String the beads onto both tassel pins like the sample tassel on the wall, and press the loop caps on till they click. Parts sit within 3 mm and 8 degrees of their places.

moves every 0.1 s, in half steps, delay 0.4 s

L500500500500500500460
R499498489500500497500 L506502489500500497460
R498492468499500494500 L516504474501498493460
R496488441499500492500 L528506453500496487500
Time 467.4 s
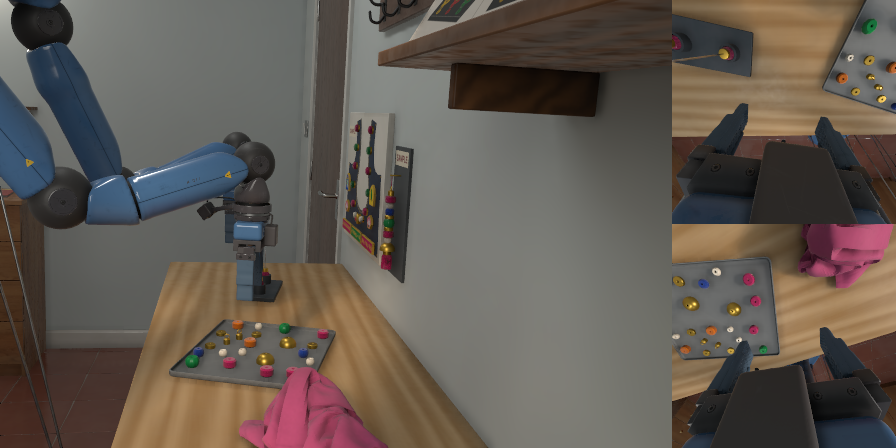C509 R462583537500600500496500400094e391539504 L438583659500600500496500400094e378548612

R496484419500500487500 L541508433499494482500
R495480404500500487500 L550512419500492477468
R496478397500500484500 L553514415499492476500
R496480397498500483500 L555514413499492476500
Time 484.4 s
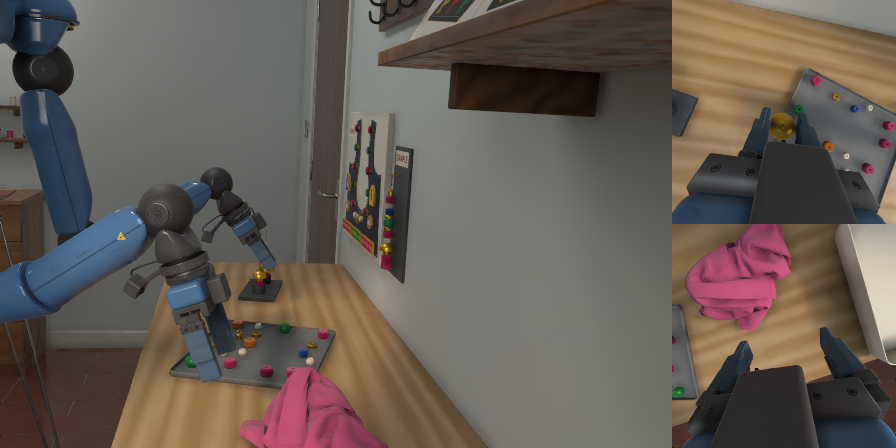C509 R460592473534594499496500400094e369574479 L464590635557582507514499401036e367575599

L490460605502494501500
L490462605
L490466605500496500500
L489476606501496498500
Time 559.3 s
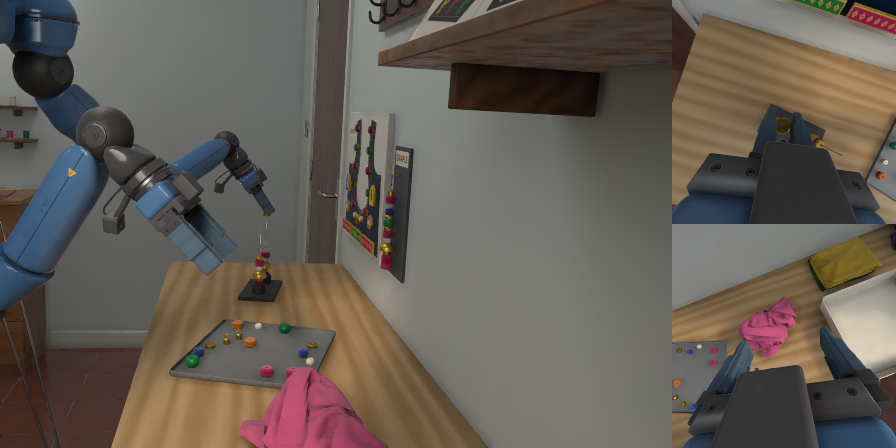C509 R460554473570571497496500400094e369575479 L455576721555582513524500403021e383548647

L500570500
L500578500
L498574499
L498554499
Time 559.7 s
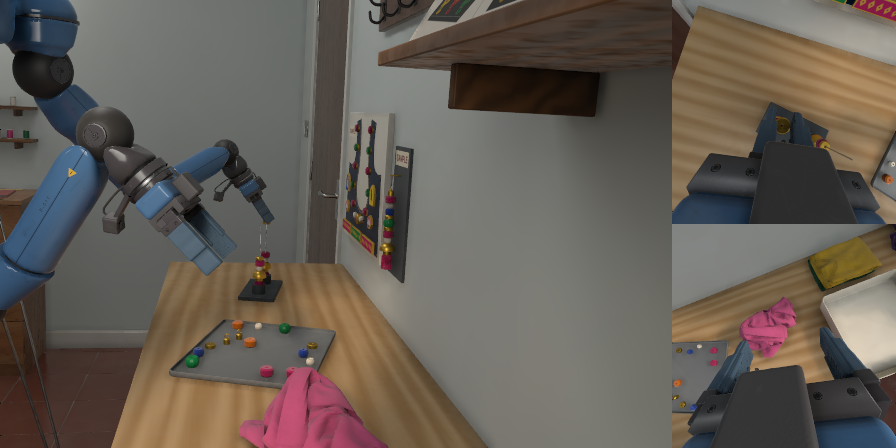C509 R460554473570571497496500400094e369575479 L455585720555582513524500403021e382550645

L500534500503498500513
L500514500
L498504499500500500500
hold
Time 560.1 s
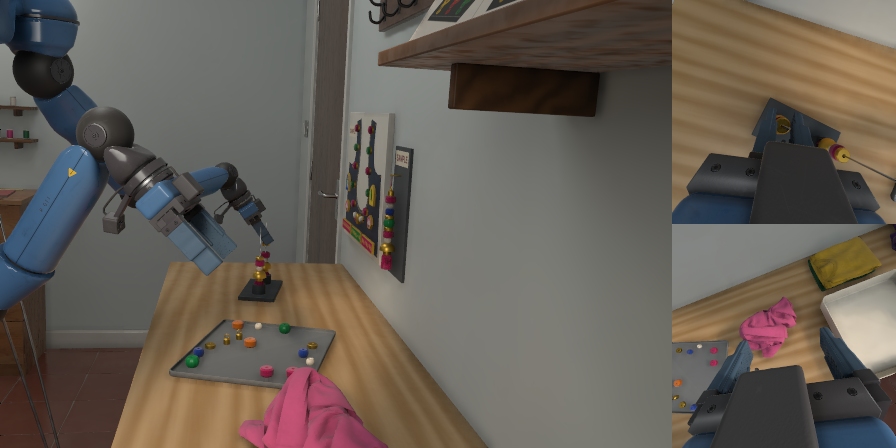C509 R460554473570571497496500400094e369575479 L455599721555582514524500403021e381552644

hold
hold
hold
hold
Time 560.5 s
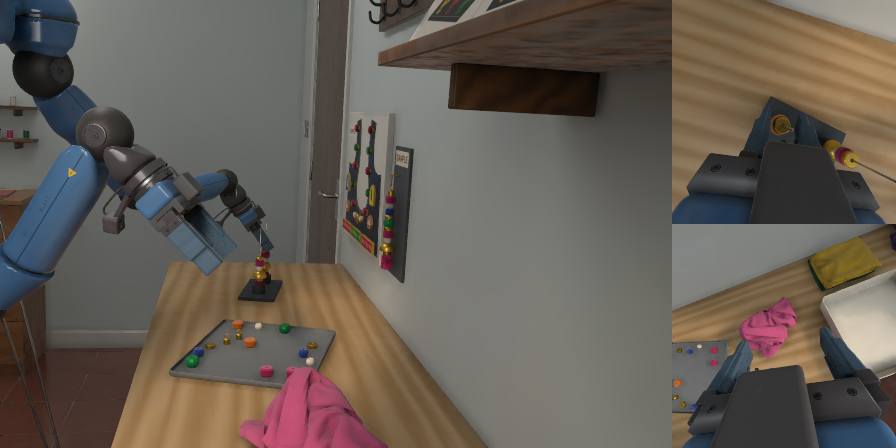C509 R460554473570571497496500400094e369575479 L455601720555582514525500403034e381552643

L479498494
L456500485500500500505
L435502469
L429502448500502500500
L449506420
L475510397500504500500
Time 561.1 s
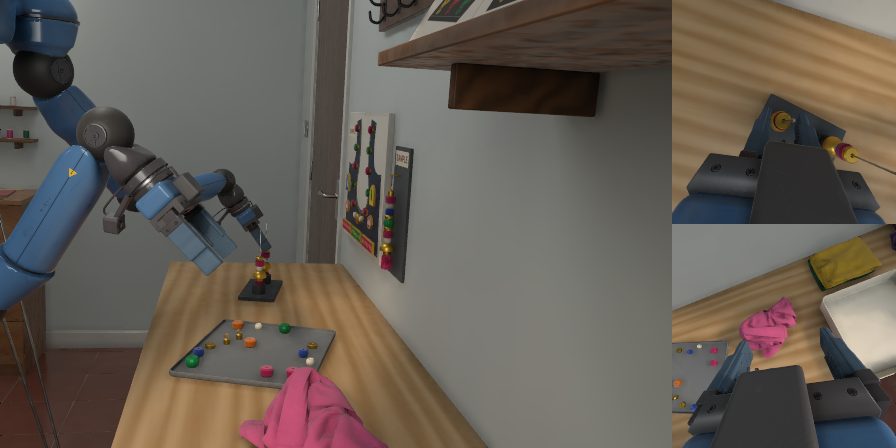C509 R460554473570571497496500400094e369575479 L449601718555582514525500403034e378556641

L492512386500506500500
L496512387
L495512388497504500500
L493512387497506500500
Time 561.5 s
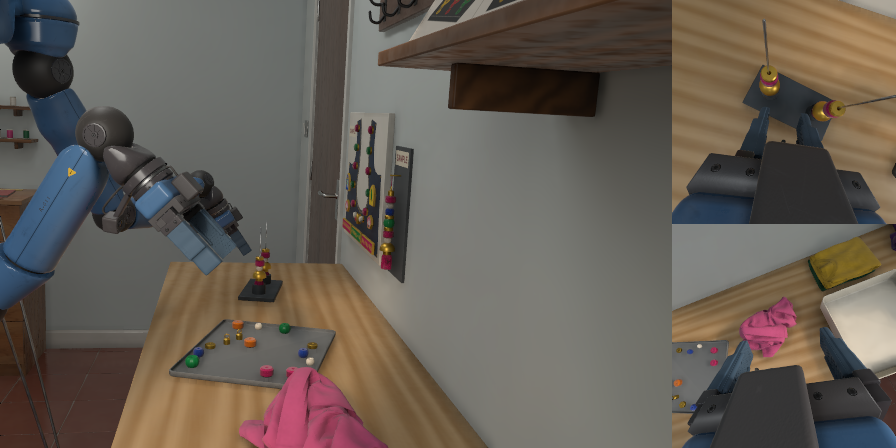C509 R460554473570571497496500400094e369575479 L439602703556582514523501403039e369568626

L493512387500506500500
L493512387500504500500
L493512387498504499500
L495512388498506499500
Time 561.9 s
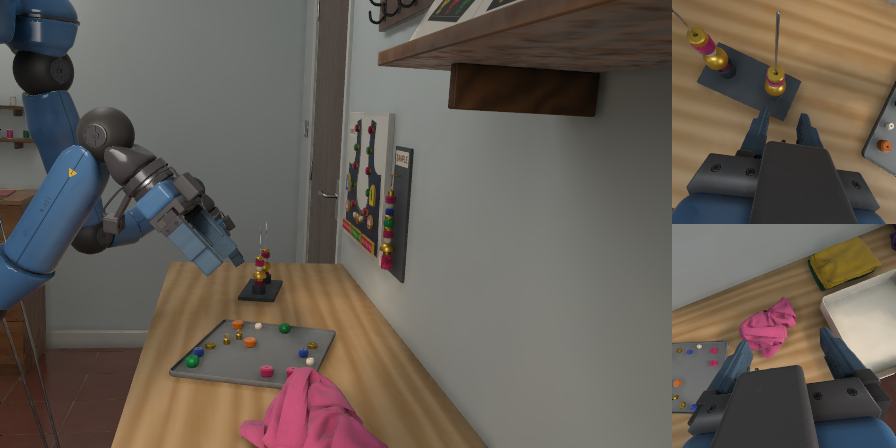C509 R460554473570571497496500400094e369575479 L438604678556582512520500402039e361575607

L494512390
L492510388500504500500
L492510388500506500500
L494512390498506499500
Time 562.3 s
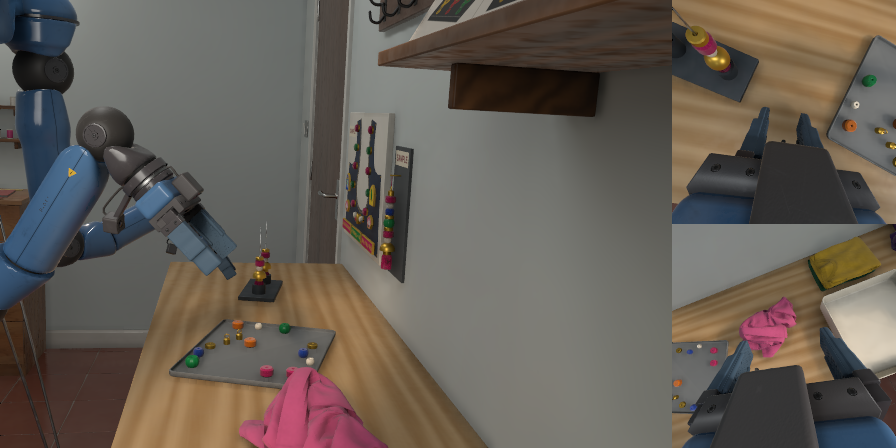C509 R460554473570571497496500400094e369575479 L437607653556582510517500401039e350578591

L495512388498504499500
L493510387500504500500
L492510388500506500500
L494512390498506499500
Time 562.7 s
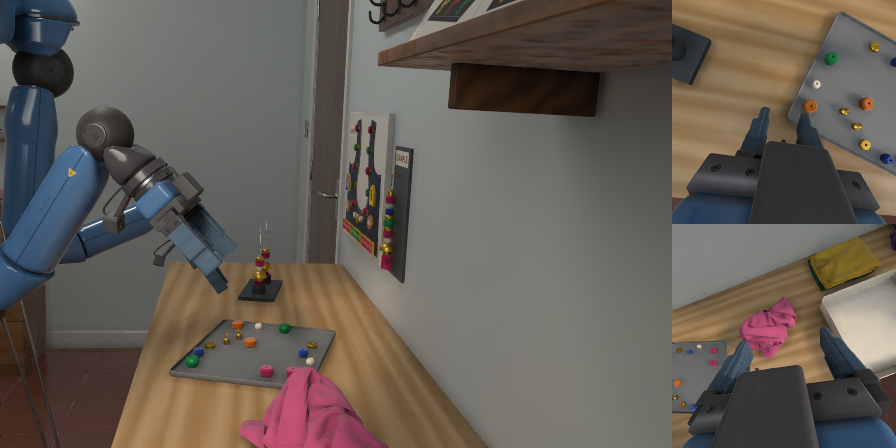C509 R460554473570571497496500400094e369575479 L435610626557582508513500401039e336577581

L494512390497504500500
L494512390497504500500
L495512388498506499500
L495512388500506500500
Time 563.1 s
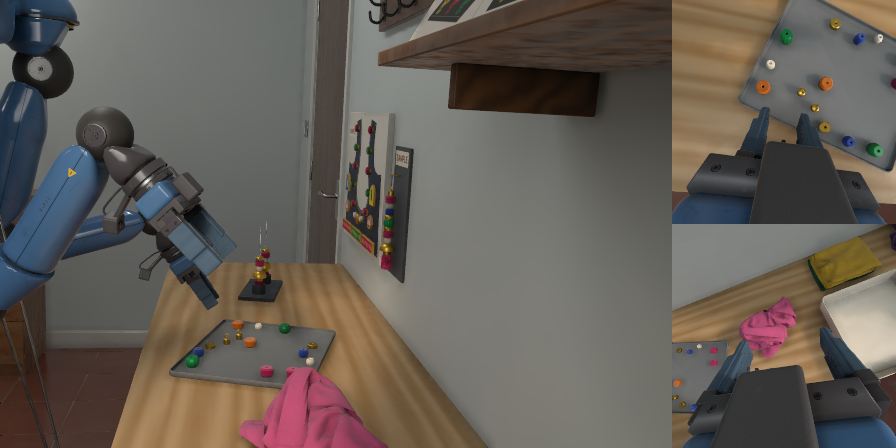C509 R460554473570571497496500400094e369575479 L433612601557582506510501401039e323574584

L495510391
L495510398497504500500
L496510422
L499506448500502500500
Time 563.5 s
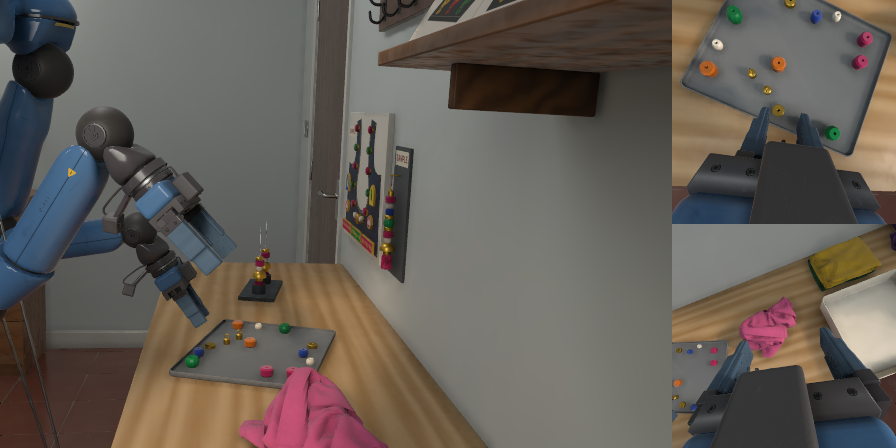C509 R460554473570571497496500400094e369575479 L432615577557582505507501400039e321573596

L499502473500502500500
hold
L500500500
hold
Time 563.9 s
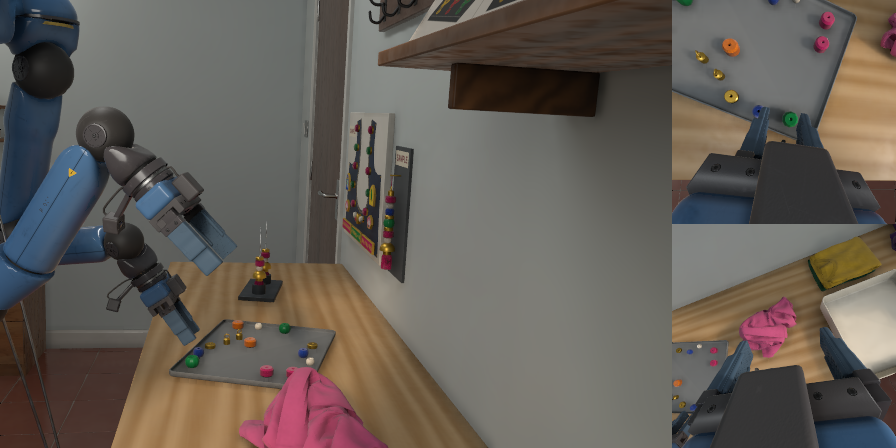C509 R460554473570571497496500400094e369575479 L431616562557582504506501400039e329575601

L503502500
L511512499
L520524498
L516534500
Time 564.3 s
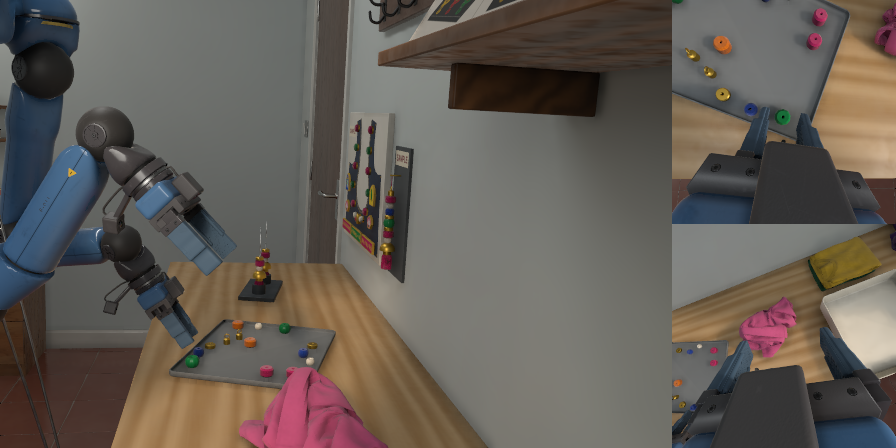C509 R460554473570571497496500400094e369575479 L431616561557582503505500400039e329575601

L509538502
L504532501
L500522500500500500460
L498512499
